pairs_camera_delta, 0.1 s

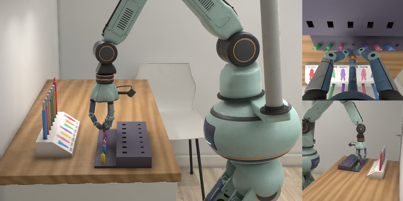R -157 85 1599, -3 97 25, -43 21 -88, 5, tips 0 -10 146, 9 4 146, -11 6 146. Base. Camera 558, 2 -97 -26

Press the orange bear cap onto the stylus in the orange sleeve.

position x=-18 y=-38 z=+2 rotation rx=+0.0 ry=+0.0 rz=-0.1 grip=-5 thumb thumb_x=+0 thumb_y=+10 thumb_z=-5 index index_x=-14 index_y=-6 index_z=-8 middle middle_x=+15 middle_y=-9 middle_z=-9
